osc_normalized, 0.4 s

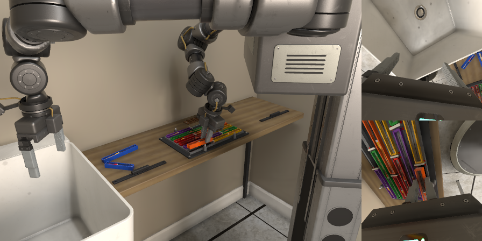R 252 -325 42, 20 -18 -96, -67 69 -27, 18. L 608 177 225, 0 0 -100, 0 -100 0, 110. Base. Camera 200 752 597, 13 -91 -41, -99 -13 -2

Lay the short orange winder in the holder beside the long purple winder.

[-0.006, -0.009, -0.057, 0.006, 0.007, 0.000, 0.82, 0.000, 0.000, 0.000, 0.000, 0.000, 0.000, -1.00, 0.000, 0.000, 0.000]
